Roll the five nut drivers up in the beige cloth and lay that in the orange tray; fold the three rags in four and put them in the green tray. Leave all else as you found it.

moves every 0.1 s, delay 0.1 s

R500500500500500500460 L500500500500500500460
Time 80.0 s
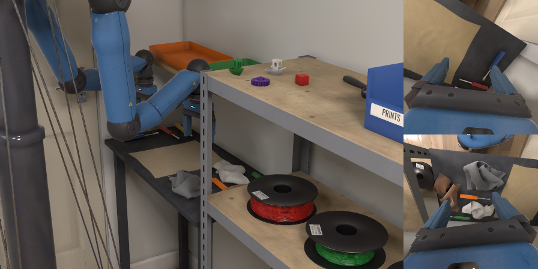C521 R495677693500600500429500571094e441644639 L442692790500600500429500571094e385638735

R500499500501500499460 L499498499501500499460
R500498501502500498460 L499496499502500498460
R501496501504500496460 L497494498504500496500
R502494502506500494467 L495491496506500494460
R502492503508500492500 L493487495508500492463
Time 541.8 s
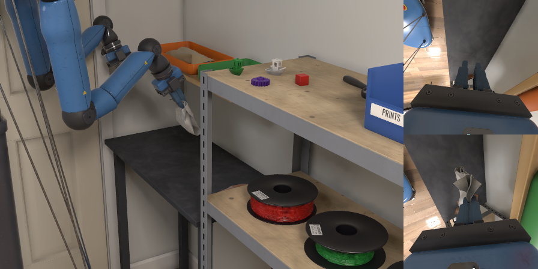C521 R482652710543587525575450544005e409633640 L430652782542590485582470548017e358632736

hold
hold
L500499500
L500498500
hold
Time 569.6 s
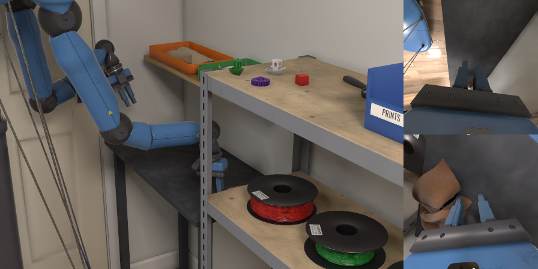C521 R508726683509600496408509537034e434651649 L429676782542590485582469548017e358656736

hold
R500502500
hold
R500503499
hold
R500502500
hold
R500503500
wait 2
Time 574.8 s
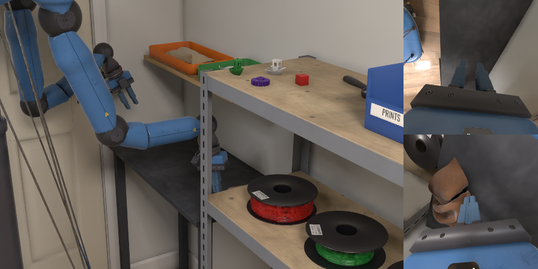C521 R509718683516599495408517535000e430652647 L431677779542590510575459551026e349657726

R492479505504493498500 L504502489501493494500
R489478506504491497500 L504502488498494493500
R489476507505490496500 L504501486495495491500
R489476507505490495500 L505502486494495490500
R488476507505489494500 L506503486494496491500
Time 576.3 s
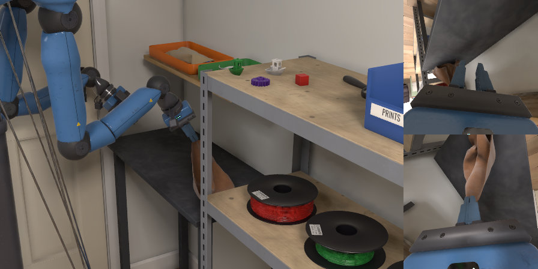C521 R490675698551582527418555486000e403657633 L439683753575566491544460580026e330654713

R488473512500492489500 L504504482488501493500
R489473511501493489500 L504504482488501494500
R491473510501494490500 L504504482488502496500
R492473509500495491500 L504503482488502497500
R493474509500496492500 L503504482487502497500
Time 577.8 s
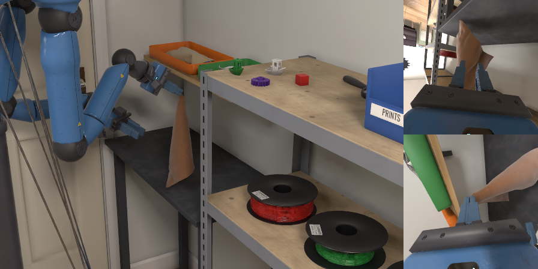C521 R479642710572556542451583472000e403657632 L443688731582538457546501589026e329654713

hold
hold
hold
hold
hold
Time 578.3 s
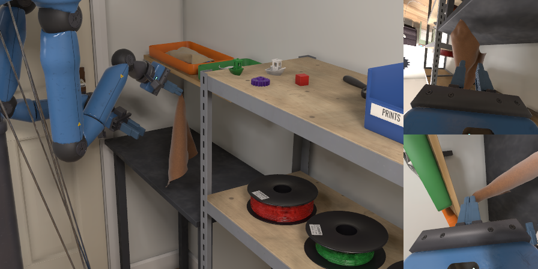C521 R479642710572556542452583472000e403657631 L443688731582538457546500589026e329654713

hold
hold
hold
hold
hold
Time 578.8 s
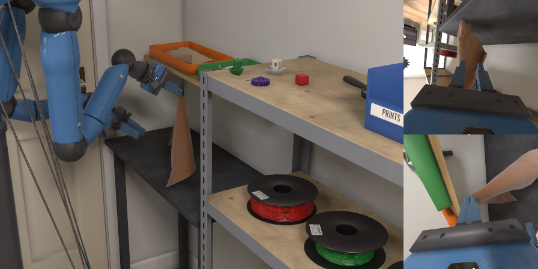C521 R479642710572556542452583472000e403657631 L443688731582538457546500589026e329654713

hold
hold
hold
hold
hold
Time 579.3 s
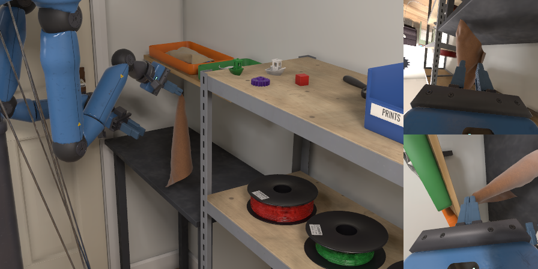C521 R479642710572556542452583472000e403657631 L443688731582538457546500589026e329654713

hold
hold
hold
hold
hold
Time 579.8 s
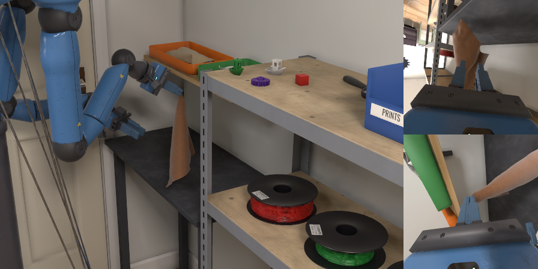C521 R479642710572556542452583472000e403657631 L443688731582538457546500589026e329654713

hold
hold
hold
hold
hold
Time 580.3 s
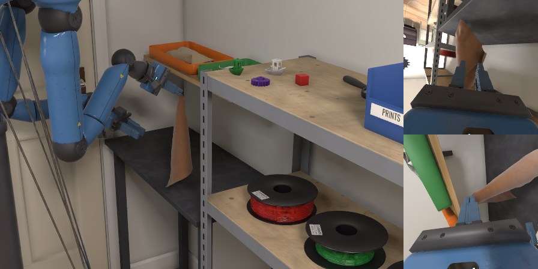C521 R479642710572556542452583472000e403657631 L443688731582538457546500589026e329654713

hold
hold
hold
hold
hold
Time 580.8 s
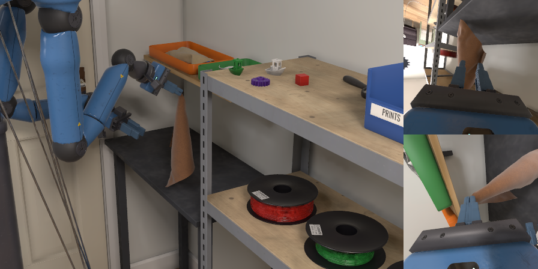C521 R479642710572556542452583472000e403657631 L443688731582538457546500589026e329654713

hold
hold
hold
hold
hold
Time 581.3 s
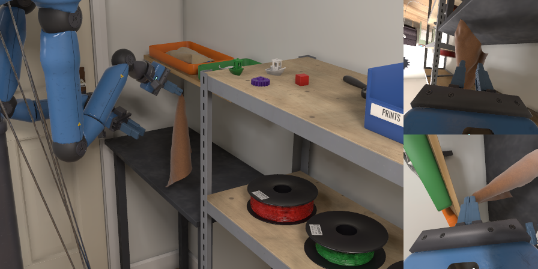C521 R479642710572556542452583472000e403657631 L443688731582538457546500589026e329654713

hold
hold
hold
hold
hold
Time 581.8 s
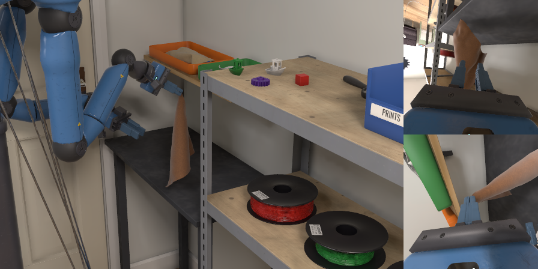C521 R479642710572556542452583472000e403657631 L443688731582538457546500589026e329654713

hold
hold
hold
hold
hold
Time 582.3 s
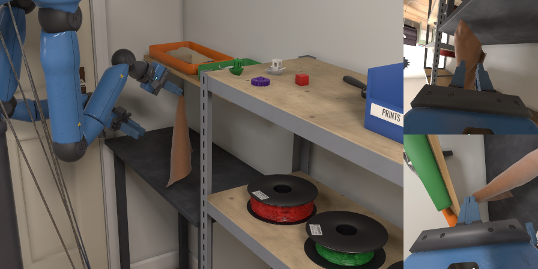C521 R479642710572556542452583472000e403657631 L443688731582538457546500589026e329654713

hold
hold
hold
hold
hold
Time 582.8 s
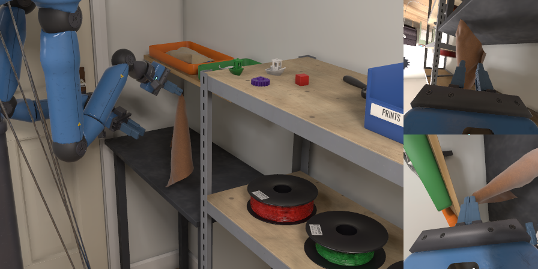C521 R479642710572556542452583472000e403657631 L443688731582538457546500589026e329654713

hold
hold
hold
hold
hold
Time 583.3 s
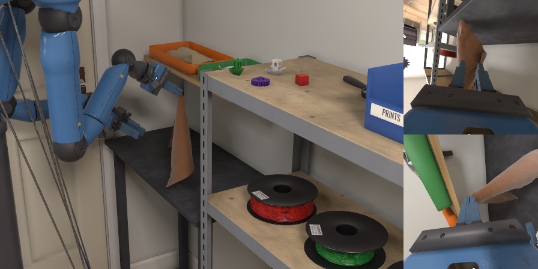C521 R479642710572556542452583472000e403657631 L443688731582538457546500589026e329654713

hold
hold
hold
hold
hold
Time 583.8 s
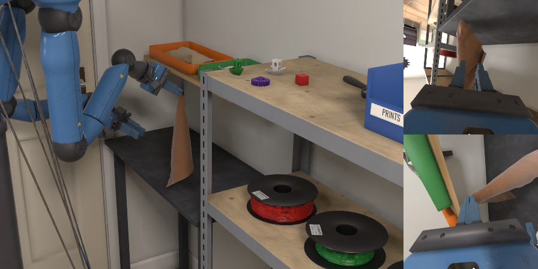C521 R479642710572556542452583472000e403657631 L443688731582538457546500589026e329654713

hold
hold
hold
hold
hold
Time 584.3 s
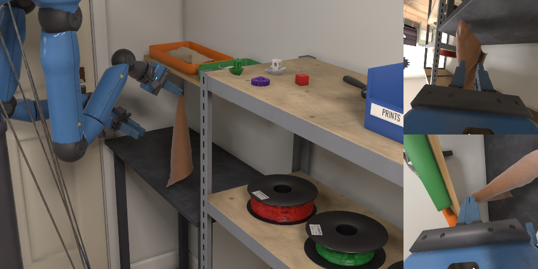C521 R479642710572556542452583472000e403657631 L443688731582538457546500589026e329654713

hold
hold
hold
hold
hold
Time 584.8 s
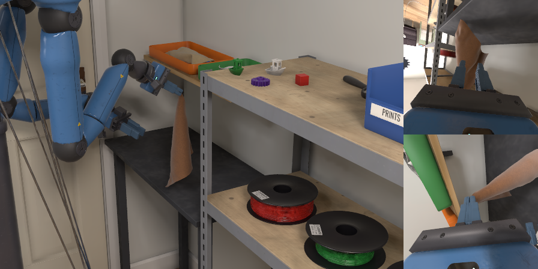C521 R479642710572556542452583472000e403657631 L443688731582538457546500589026e329654713

hold
hold
hold
hold
hold
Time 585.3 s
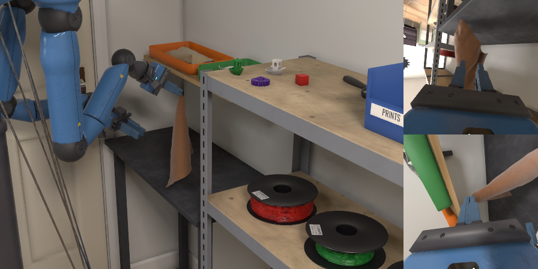C521 R479642710572556542452583472000e403657631 L443688731582538457546500589026e329654713

L501500500
L504501501501500499500
L508503502
L515505502501499498500
L521507503502498497500
L524508504502498497500
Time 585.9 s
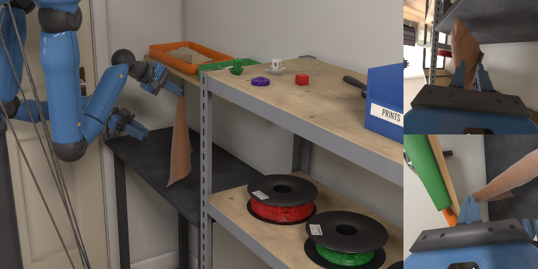C521 R479642710572556542452583472000e403657631 L450690732584536459545497589026e332655717

L525508504502498497500
L525508504503498497500
L525508504502498497500
L524508503502498497500
L522507503502499497500
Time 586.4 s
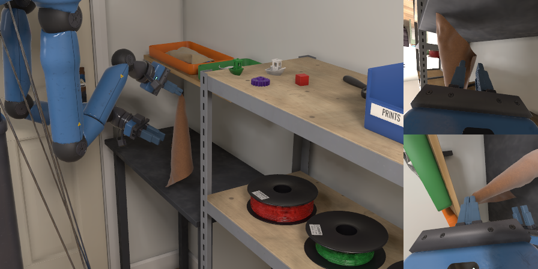C521 R479642710572556542452583472000e403657631 L464695734587532463541491591026e342657723

L517505503502499498500
L510504502
L504502500
L501500500
hold
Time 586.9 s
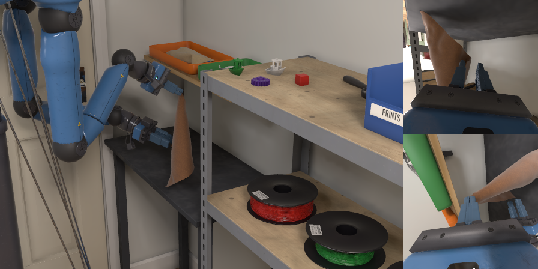C521 R479642710572556542452583472000e403657631 L469697734588531465540489591026e346657725

hold
hold
hold
hold
hold
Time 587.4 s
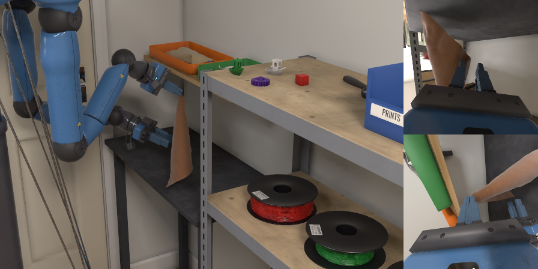C521 R479642710572556542452583472000e403657631 L469697735588531465540489591026e346657725

hold
hold
hold
hold
hold
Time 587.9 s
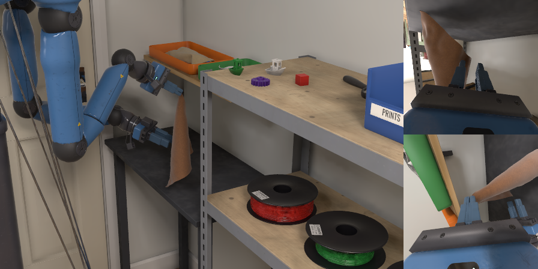C521 R479642710572556542452583472000e403657631 L469697734588531465540489591026e346657725

hold
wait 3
L502500499
L504501498
L507503497
L510504496
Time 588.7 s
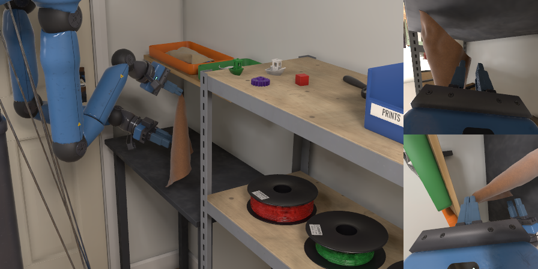C521 R479642710572556542452583472000e403657631 L471697734588531465540489591026e348657726

L511504495
L511503495
L511503495
L510504495
L507503497
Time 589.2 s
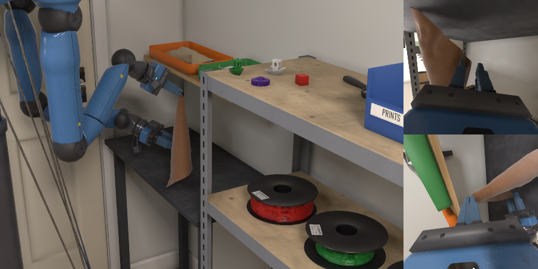C521 R479642710572556542452583472000e403657631 L477699731588531465540489591026e353657728

L505502498
hold
hold
L500499500
hold
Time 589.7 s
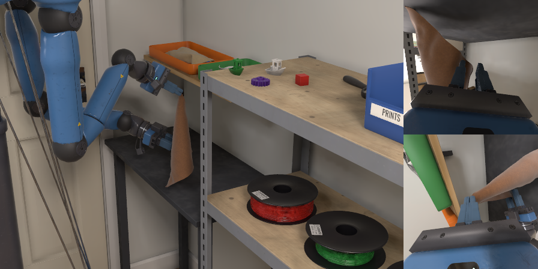C521 R479642710572556542452583472000e403657631 L479700730588531465540489591026e354657728

hold
hold
L500500500500500499491
hold
hold
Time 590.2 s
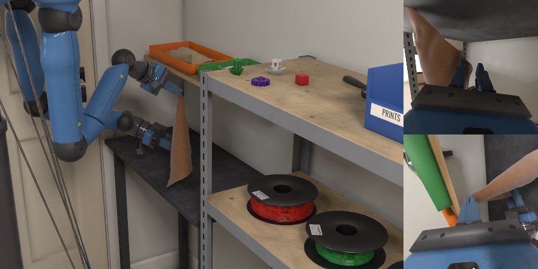C521 R479642710572556542452583472000e403657631 L479700730588531465540488591026e354657728

hold
L500499500500500500493
hold
L500500500500500500496
hold
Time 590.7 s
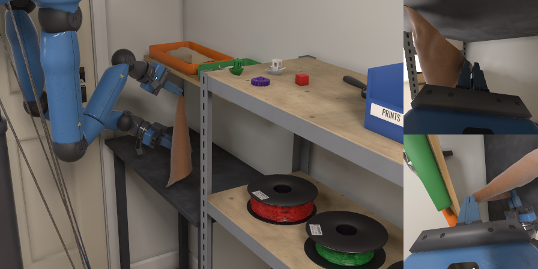C521 R479642710572556542452583472000e403657631 L479700730588531465540488591006e354657728

L500500500500500500497
hold
hold
hold
hold
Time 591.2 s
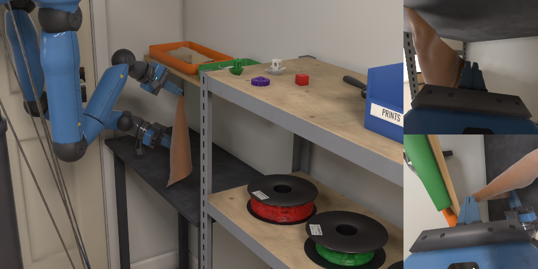C521 R479642710572556542452583472000e403657631 L479700730588531465540488591005e355657728

hold
hold
hold
hold
hold
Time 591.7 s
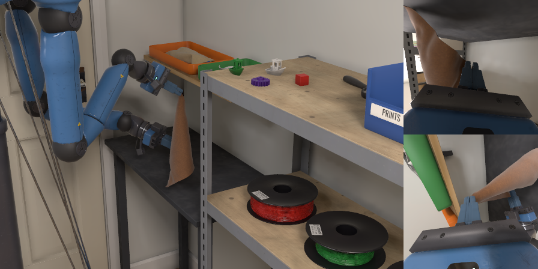C521 R479642710572556542452583472000e403657631 L479700730588531465540488591005e355657728

hold
hold
hold
hold
hold
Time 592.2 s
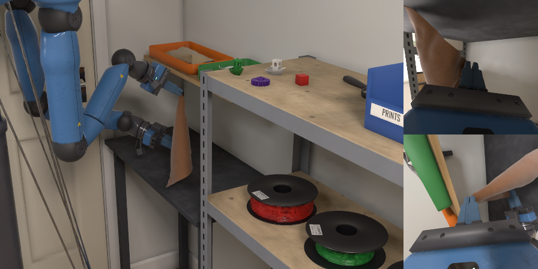C521 R479642710572556542452583472000e403657631 L479700730588531465540488591005e355657728

hold
hold
hold
hold
hold
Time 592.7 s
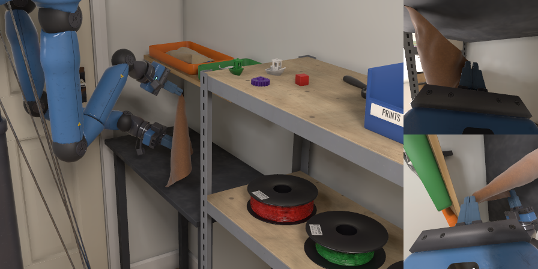C521 R479642710572556542452583472000e403657631 L479700730588531465540488591005e355657728

hold
hold
hold
hold
hold
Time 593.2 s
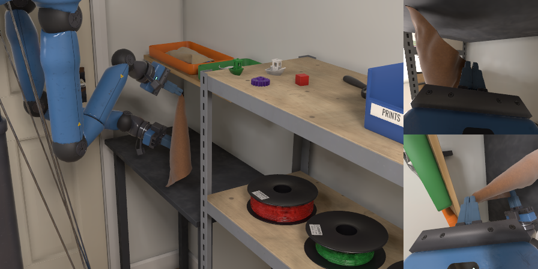C521 R479642710572556542452583472000e403657631 L479700730588531465540488591005e355657728

hold
hold
hold
hold
hold
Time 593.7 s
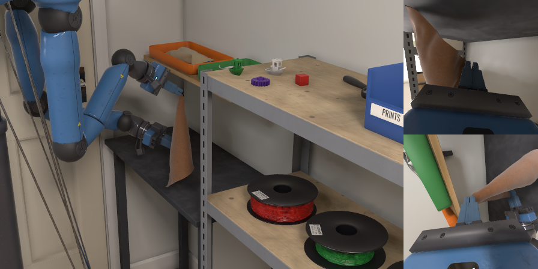C521 R479642710572556542452583472000e403657631 L479700730588531465540488591005e355657728

hold
hold
hold
hold
hold
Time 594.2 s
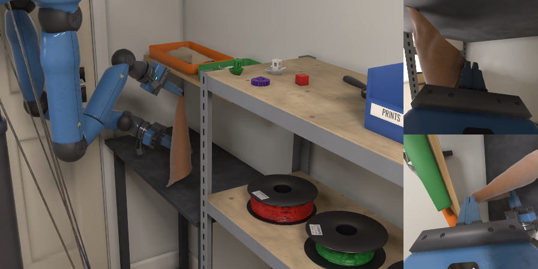C521 R479642710572556542452583472000e403657631 L479700730588531465540488591005e355657728

hold
hold
hold
hold
hold
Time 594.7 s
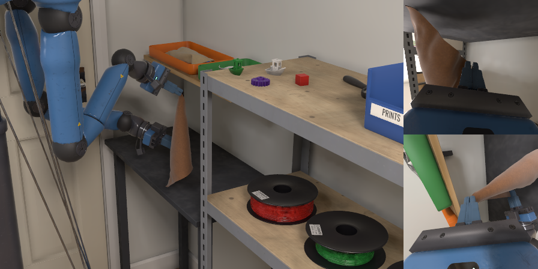C521 R479642710572556542452583472000e403657631 L479700730588531465540488591005e355657728

hold
hold
hold
hold
hold
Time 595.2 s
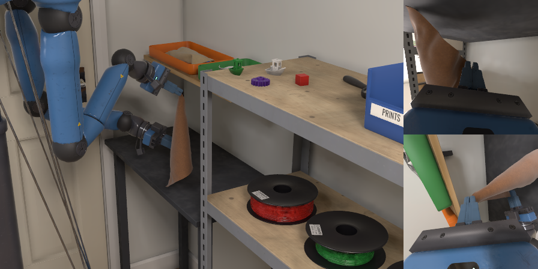C521 R479642710572556542452583472000e403657631 L479700730588531465540488591004e355657728

hold
hold
hold
hold
hold
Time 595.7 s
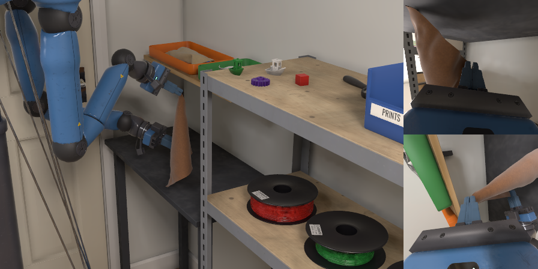C521 R479642710572556542452583472000e403657631 L479700730588531465540488591004e355657728

hold
hold
hold
hold
hold
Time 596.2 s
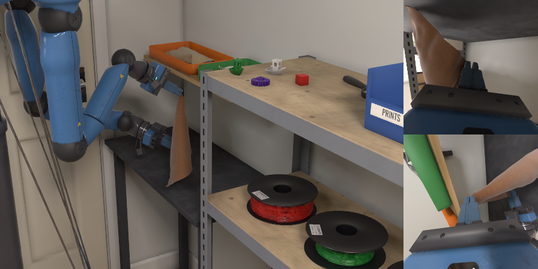C521 R479642710572556542452583472000e403657631 L479700730588531465540488591004e355657728

hold
hold
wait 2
L500499500500500500497
hold
hold
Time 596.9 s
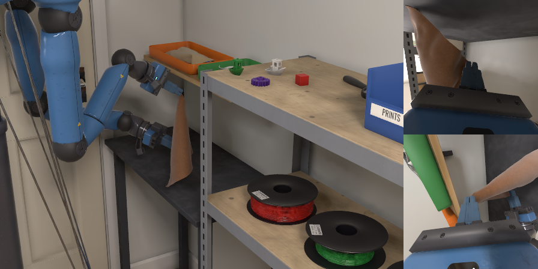C521 R479642710572556542452583472000e403657631 L479700730588531465540488591002e355657728

hold
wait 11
L498499500501499501500
R500501500500499500500 L497498501
R499501499500498500500 L495496503502498501500
R499502499500498500500 L492495505503497501500
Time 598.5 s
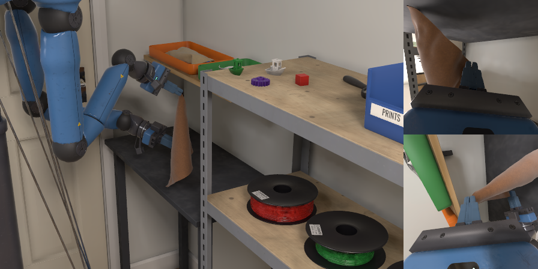C521 R479642710571556542452583471000e402657631 L478699731589532466539488591002e352657727

R499502499501498499500 L490492507504496502500
R499503498501497499500 L489491508504496502500
R499503498500497499500 L488491507504496502500
R499503498500497500500 L488491507505495502500
R499503498500497500500 L488491508507495502500
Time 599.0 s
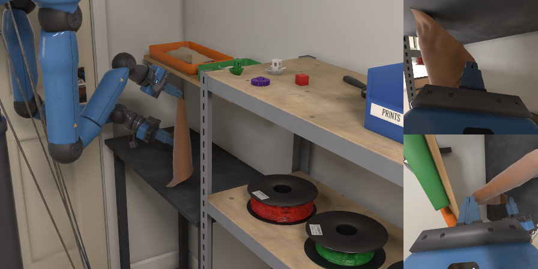C521 R479644709570555546454584470000e400657628 L472695735589538476533482593002e344657725

R498504498500496499500 L487491509508496502500
R498505498501495499500 L487490509510497502500
R497505497501495500500 L486489510513498502500
R497505497500495500500 L485490510514498502500
R497505497500495499500 L485489511515497502500
